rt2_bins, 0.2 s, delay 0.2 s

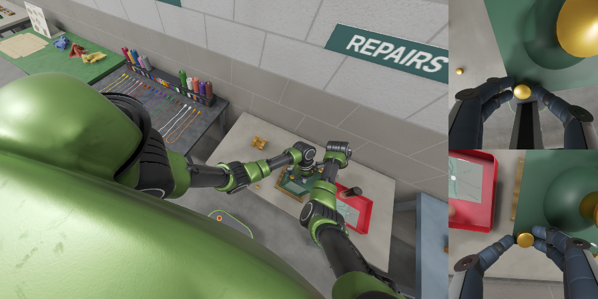R 653 -269 200, -2 7 -100, -28 96 7, 27, tips 0 -22 145, 12 21 146, -12 22 147. L 527 -143 199, 2 7 -100, -32 -95 -7, 28, tips 0 23 145, 12 -22 146, -12 -22 146. Base. Camera 90 34 1018, 40 26 -88, 54 -84 0

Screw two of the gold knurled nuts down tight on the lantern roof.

0 127 128 128 128 128 126 218 128 131 128 128 126 128 128 126 128 128 129 128 128 128 126 215 128 126 128 128 130 128 128 130 128 128 128 128
